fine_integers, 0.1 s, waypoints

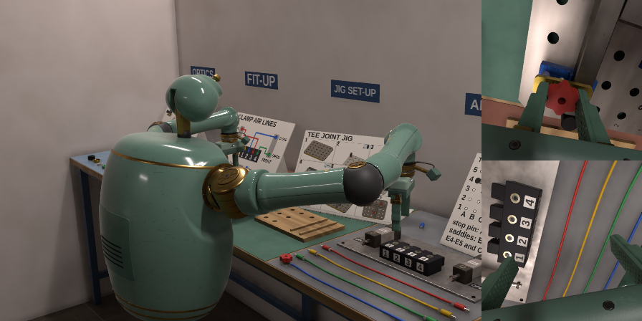R 479 -425 172, 0 -1 -100, -89 -45 0, 110. L 569 457 113, 0 0 -100, -100 2 0, 32. Base. Camera -697 -1320 707, 58 78 -25, 80 -60 -4
47948,-42460,17186,26695,-16440,21,11000,56925,45674,11261,21998,-22397,53,3165,0,0,0

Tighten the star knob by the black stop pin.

48007,-42432,17168,26693,-16442,14,11000,56905,45660,11294,18480,-25373,35,2192,27,-22,0
